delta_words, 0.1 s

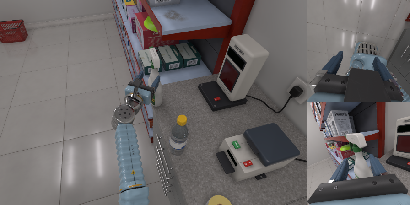R -22 487 543, 37 4 93, 93 1 -37, 62. L -696 604 289, 0 100 0, 96 0 26, 94. Camera 1552, -1 76 65, 100 1 0

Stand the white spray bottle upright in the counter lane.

R right 14 down 2 away 38 cw 1 L right 0
